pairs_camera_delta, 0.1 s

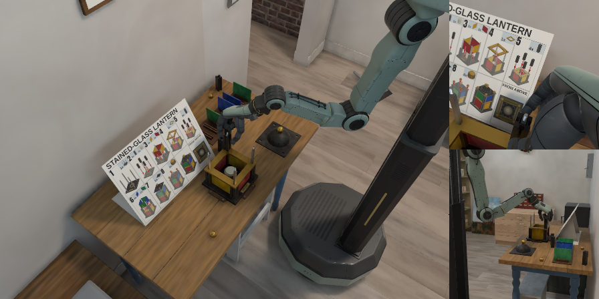R 10 -50 1433, -24 80 54, -79 -49 37, 24, tips 19 26 149, 19 86 150, 8 52 89, -14 48 80. Base. Camera 1285, 1 -61 -79

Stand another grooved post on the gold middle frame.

position x=+0 y=-21 z=-21 rotation rx=+0.0 ry=+0.8 rz=+1.1 grip=+1 thumb thumb_x=+1 thumb_y=-1 thumb_z=+0 index index_x=+0 index_y=-1 index_z=+0 middle middle_x=+0 middle_y=+0 middle_z=+0 | base forward=+0 left=+0 turn_left=+0.0
